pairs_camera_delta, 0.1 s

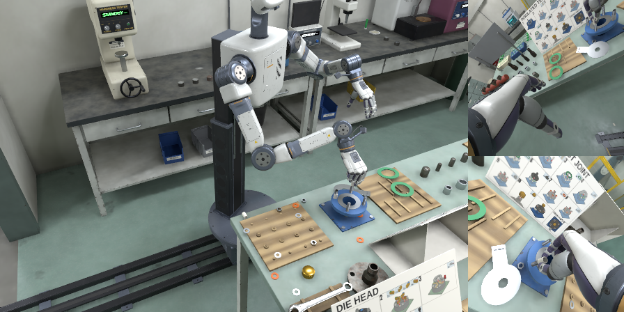R 479 103 1464, 0 79 61, 48 53 -69, 4, tips 15 32 124, 16 57 125, 6 45 63, -10 42 56, -22 42 51. L 582 -213 1718, 1 79 61, -56 -50 66, 96, tips 15 12 123, 21 -106 124, 4 -106 125, -13 -107 122, -28 -104 102. Base. Camera 1906, -1 -79 -61

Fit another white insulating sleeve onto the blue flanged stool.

R: position x=+0 y=+14 z=+11 rotation rx=+0.1 ry=+0.0 rz=-0.1 grip=-4 thumb thumb_x=+1 thumb_y=+12 thumb_z=-4 index index_x=+2 index_y=-11 index_z=-4 middle middle_x=+0 middle_y=+0 middle_z=+0 ring ring_x=+0 ring_y=+0 ring_z=+0 little little_x=+0 little_y=+0 little_z=+0 | L: position x=+0 y=+0 z=+0 | base forward=+0 left=+0 turn_left=+0.0
